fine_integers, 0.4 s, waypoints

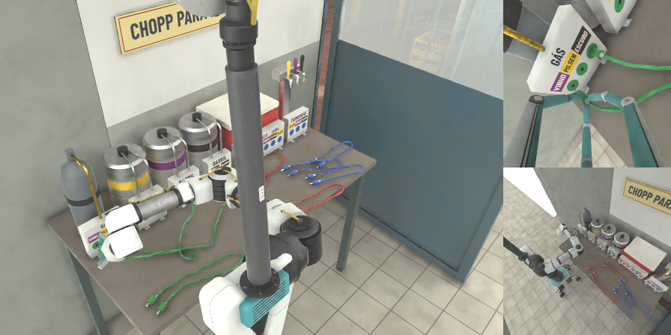R 649 95 857, 69 0 -72, -72 0 -69, 13, tips 0 -19 198, 9 3 199, -10 4 198. Base. Camera -385 424 1973, 56 -56 -61, -70 -71 1
64947,9493,85677,-17806,17709,-7109,1347,0,-1868,19824,948,341,19868,-978,422,19847,0,0,0

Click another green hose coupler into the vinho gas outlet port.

65202,9552,85580,-17724,17690,-7147,0,0,-1717,19789,-252,341,19565,-161,75,19538,1,1,-1
